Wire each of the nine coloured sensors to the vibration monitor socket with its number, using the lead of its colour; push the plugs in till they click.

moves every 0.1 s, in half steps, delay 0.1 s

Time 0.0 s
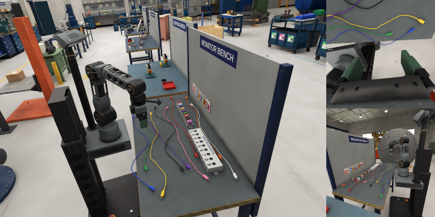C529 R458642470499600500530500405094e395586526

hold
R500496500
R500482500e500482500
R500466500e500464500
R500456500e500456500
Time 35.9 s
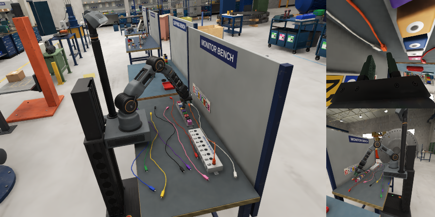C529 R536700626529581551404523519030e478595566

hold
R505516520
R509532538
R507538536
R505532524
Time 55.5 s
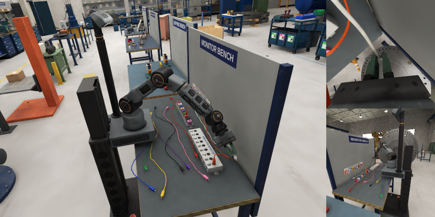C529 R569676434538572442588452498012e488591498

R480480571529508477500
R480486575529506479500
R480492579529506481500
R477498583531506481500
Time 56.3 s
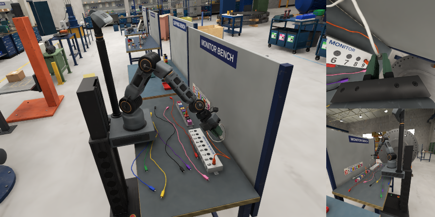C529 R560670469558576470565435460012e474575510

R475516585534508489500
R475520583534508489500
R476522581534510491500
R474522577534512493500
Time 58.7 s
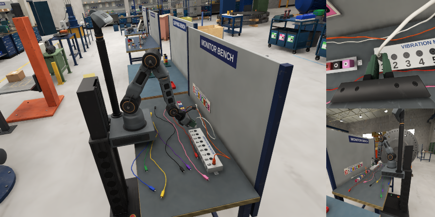C529 R534691526570571512517500402012e476574523

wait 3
R498514500498500498500
R496526500
R498524500498500498500
R498518500
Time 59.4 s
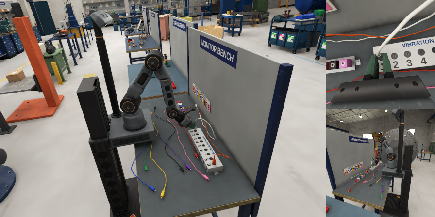C529 R534695526570570511517499402012e480576523

R498518500
R500522500500500502500
R500530498500500506500
R498536500
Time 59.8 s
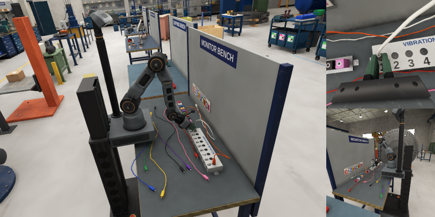C529 R534697527572569511517498402012e484579523

R500534500
R500528500498500510500
hold
hold
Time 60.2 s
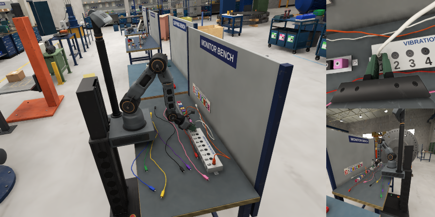C529 R534699526572569512518498402013e486581522

R500512500500502506500
R502498500500502504500
R502496500
R500496500500500500500
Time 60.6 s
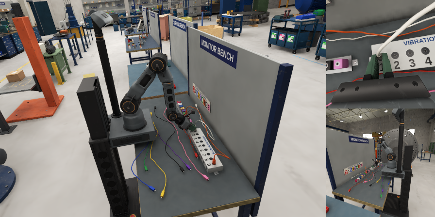C529 R534699526571570511517498401012e485580523

hold
hold
R500498500500500498511
R500500500
hold
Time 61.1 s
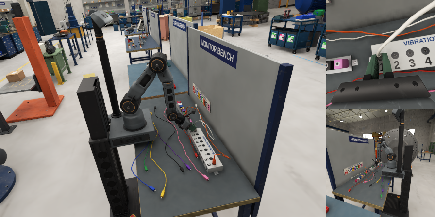C529 R534699526571570511517498401012e485580523

R500502500
hold
hold
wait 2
R490492498
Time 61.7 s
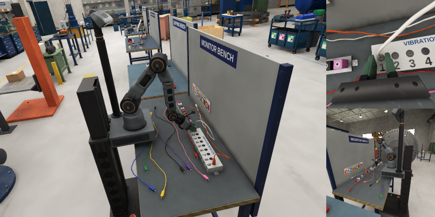C529 R534699527571569511517498401023e485580523

R486482496502502502500
R504466494510510504500
R526454493518518507500
R534446499524522511500
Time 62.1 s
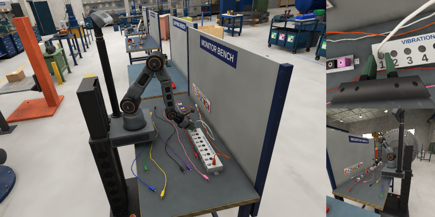C529 R532696526571570511515500401023e480577523

R534444507524524513540
R529444523522526515540
R525446541520528517540
R518450557519528519540
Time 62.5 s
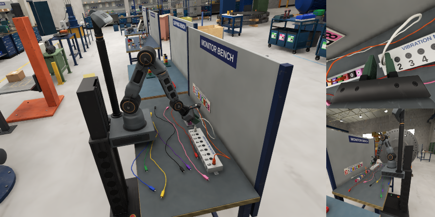C529 R540683527566575510494519402023e469570525

R512454570519526519540
R503462584517526519540
R497470594517528519540
R493478600519526521535
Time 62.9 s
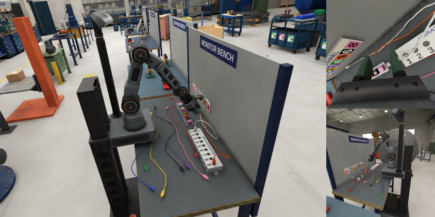C529 R543672542557582508471529409049e460567531

R489486604519526521500
R487494602519524521500
R485500598519524523500
R485504594519524525500
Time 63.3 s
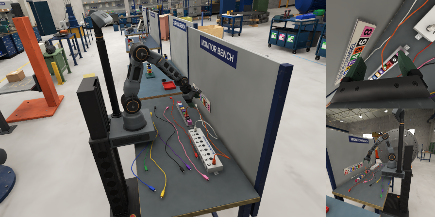C529 R541668564546589510448535422084e460567537

R485506588519522525500
R486510580519522523500
R488514574519522525500
R490516568519522525500
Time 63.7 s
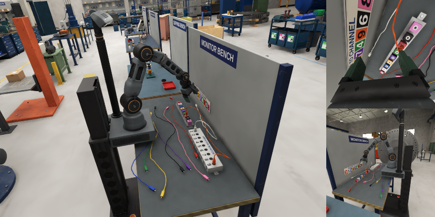C529 R538669584532594515430534438084e464570544

R490516562521522525500
R490516558521522525500
R492516554519520525500
R495518546519520525500
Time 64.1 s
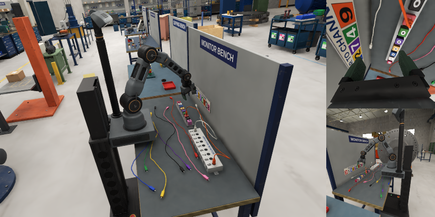C529 R535673598517595525414527456084e470574549

R495520542519520525500
R495522540519520523500
R499528538517518521500
R507554538510510516500
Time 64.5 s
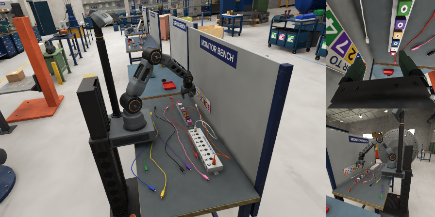C529 R534677608504593537405515473084e475578553

R515580534500500512500
R524584511496500508500
R528576485496506508500
R529560469496508506500
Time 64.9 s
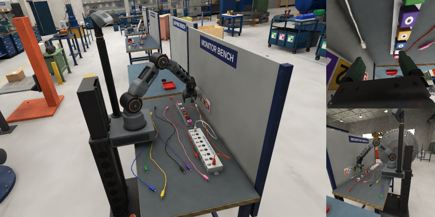C529 R537692614496592539403506477084e485590560

R525544469498508504500
R513522482498506502500
hold
R500500500
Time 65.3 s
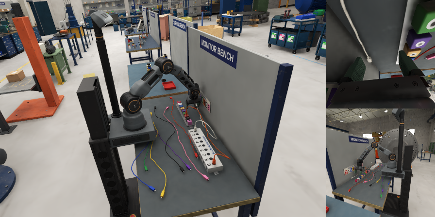C529 R542702609495593537401501483084e492596560

hold
hold
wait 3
R502522492
R506542484
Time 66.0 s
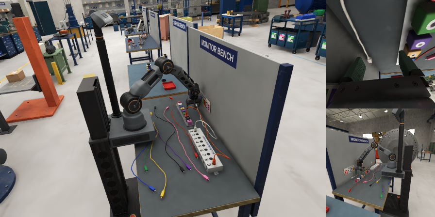C529 R542702609495593537401502483084e492596560

R510540488
R512524496
R508516498
R502512498500500500460
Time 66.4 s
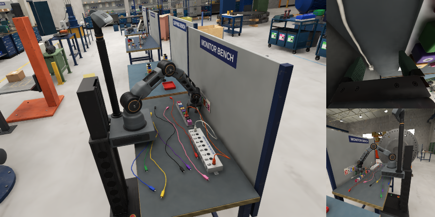C529 R544709607495593537401501483084e495601560

R500508500500500500460
R498502500500500500460
R496500500500502502500
R494500498502504502460
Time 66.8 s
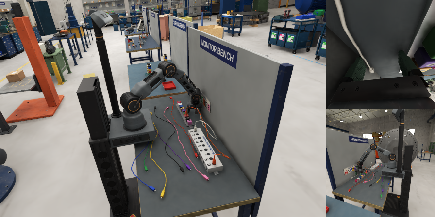C529 R544711606495593537401501483077e496603561

R494500498502504500460
R494500498500504500460
R494500500500504500460
R496500498500504500460
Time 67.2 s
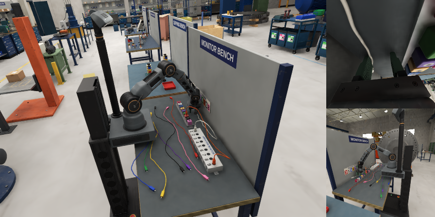C529 R543711606495592538401501486046e495602560

R494500498500504502467
R494500498502506502500
R494500498
R494498498500504500500
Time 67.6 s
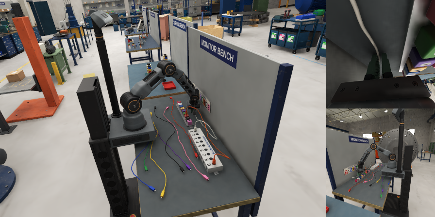C529 R542711606496592539401500490005e495601560

R496498500500506500500
R494500498502508500500
R494500494504516500500
R494498492506526500500
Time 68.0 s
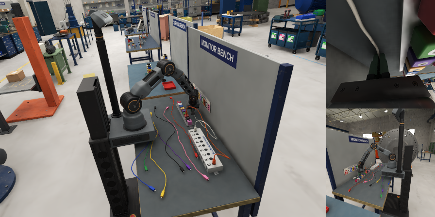C529 R540711605498592539400500494003e494600560

R492496490508532498500
R492496488508534498500
R492498488506534500500
R494498488506532500500
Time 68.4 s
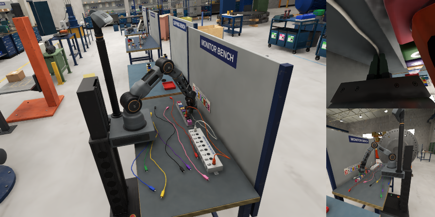C529 R539711603508590544401501516003e492596559

R496498492504518500500
hold
hold
R500500502500500500500
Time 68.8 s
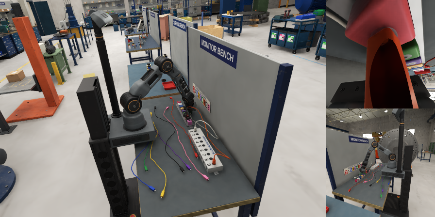C529 R538710602514588545405500531003e491594558

hold
R500500500500500500521
hold
hold
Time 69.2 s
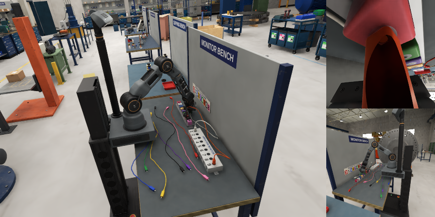C529 R538710602514588545405500531003e491594558

hold
hold
hold
R500494504
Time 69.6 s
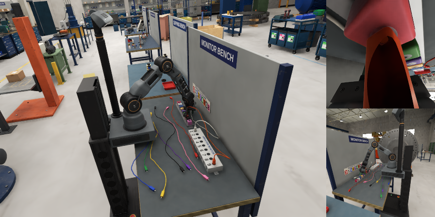C529 R538710602514588545405500531024e491594558

R504482514
R503468522504498498500
R499458528510494494500
R501460532516490494500
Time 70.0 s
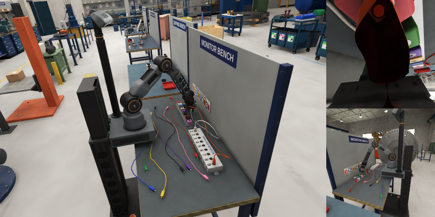C529 R539708604514588545405500531024e489593558

R509470536522486495500
R515484530528488495500
R515498518530492495500
R514502508524496495500
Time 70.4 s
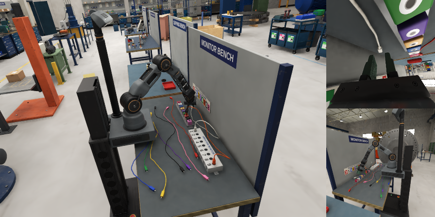C529 R540700612514578560402500522024e489592558

R508500504512498496500
hold
hold
hold
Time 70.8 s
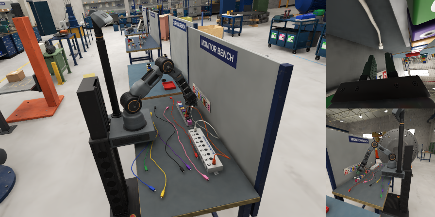C529 R542700613514571569402500520024e492595557

hold
hold
R498502498
hold
R500500500
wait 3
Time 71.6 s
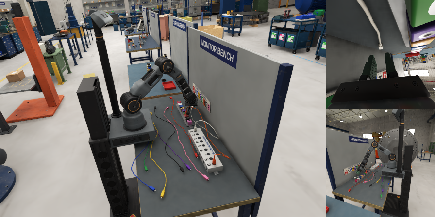C529 R542700613514571569402500520024e492595557

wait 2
R503518524500510500500
R505534544500518500500
R505538542500514500500
R505532526
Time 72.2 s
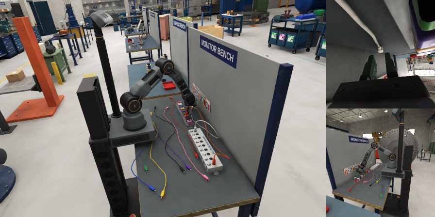C529 R542705619520571568404500528024e492598561

R504522512
R502516504
hold
hold
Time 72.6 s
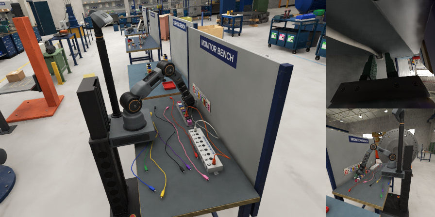C529 R543710622520571568404500529024e494603564

hold
R500500500500500500476
hold
hold
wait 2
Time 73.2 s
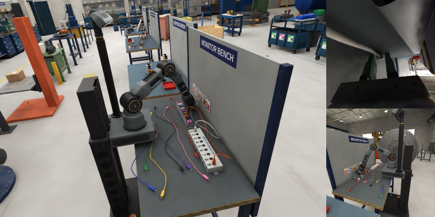C529 R543710621521571568404500529021e494603564

hold
hold
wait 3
R496492502492492492500
R492484504485484482500
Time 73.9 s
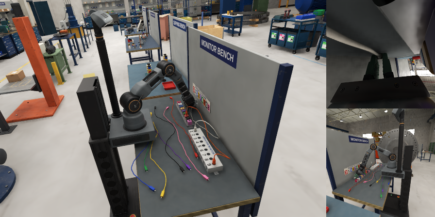C529 R543710621521571568404500529012e494603564

R490480506481480477500
R492482506481480477500
R492484504481480477500
R490484502481480477500
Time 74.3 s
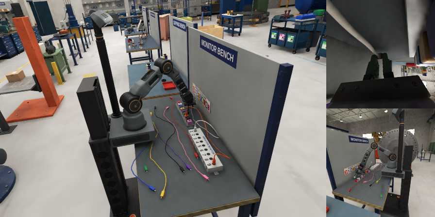C529 R541706623523576561403518514012e490598565

R490482504479478477500
R490484504479478477500
R488486504479478477500
R490484504481480479500
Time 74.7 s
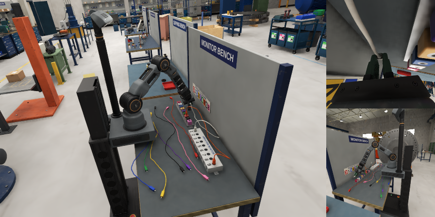C529 R539703623528580553407536494012e485594566

R490484504481480479500
R488486502479478479500
R486486502479478479500
R486486502479478479500
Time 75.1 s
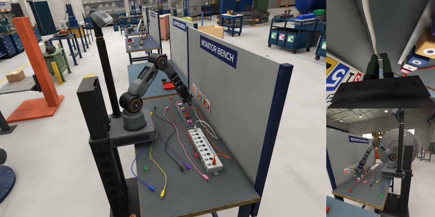C529 R537699624533583545417548473012e481591567

R486486502479478481500
R486486504479478481500
R486488504479478481500
R486490502479478481500
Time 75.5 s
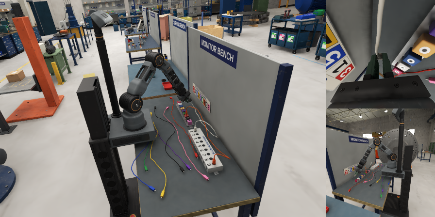C529 R534696625539584537431554451012e476588569

R486488502477478481500
R484488502477478481500
R482490501478480483500
R484492502478480483500
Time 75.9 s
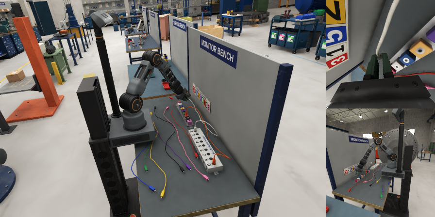C529 R531693625545584530449552431012e472586570

R484492504477478481500
R484492504477478481500
R484492502476478483500
R482494501474478483500
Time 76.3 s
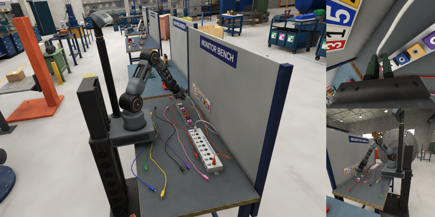C529 R527692626553582523468544416012e468585571

R482496501476478483500
R480496503476478483500
R482498503476478485500
R482500503474480485500
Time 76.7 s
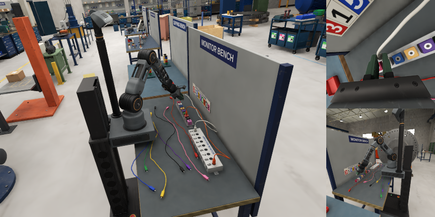C529 R523690626559578518489530405012e465584573

R482502503474480483500
R482504503474478483500
R480506503474478485500
R482508505476480487500
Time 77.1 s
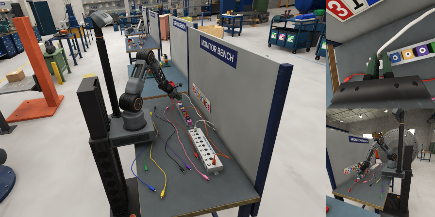C529 R519691627566574514507512401012e462585576

R490506504486488492500
hold
R500498500
hold
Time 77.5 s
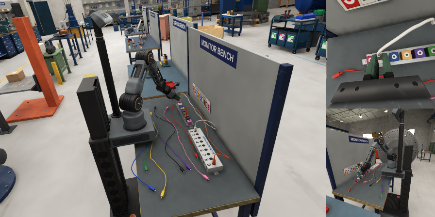C529 R516692628570571512517500401012e460587579

hold
hold
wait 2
R498514498
R498528498
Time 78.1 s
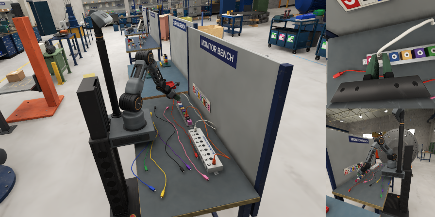C529 R516692628570571512517500401012e460587579

R498526500
R498518500
R500516500
R500518500500500502500
